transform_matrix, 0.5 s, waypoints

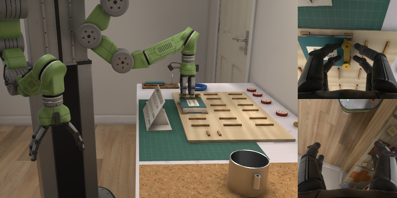R 404 -140 30, 0 0 -100, 0 100 0, 126, tips 18 -74 147, 18 74 147, -18 74 147, -18 -74 147. L 180 501 62, 0 0 -100, -90 44 0, 31, tips 18 24 146, 18 -24 146, -18 -23 146, -18 23 146. Base. Camera 1339 -315 490, -84 45 -31, 47 88 0
right matrix: -1.000 0.000 0.000 0.404 0.000 1.000 0.000 -0.140 0.000 0.000 -1.000 0.030; gripper: 0.126; thumb: 0.018 -0.074 0.147; index: 0.018 0.074 0.147; middle: -0.018 0.074 0.147; ring: -0.018 -0.074 0.147
left matrix: -0.442 -0.897 -0.002 0.180 -0.897 0.442 0.002 0.501 -0.001 0.003 -1.000 0.062; gripper: 0.031; thumb: 0.018 0.024 0.146; index: 0.018 -0.024 0.146; middle: -0.018 -0.023 0.146; ring: -0.018 0.023 0.146
base: 0.000 0.000 0.000

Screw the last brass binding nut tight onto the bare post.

right matrix: -1.000 0.001 0.001 0.404 0.001 1.000 0.001 -0.140 -0.001 0.001 -1.000 0.030
left matrix: -0.009 -1.000 -0.004 0.173 -1.000 0.009 0.000 0.503 0.000 0.004 -1.000 0.060; thumb: 0.018 0.023 0.146; ring: -0.018 0.023 0.147
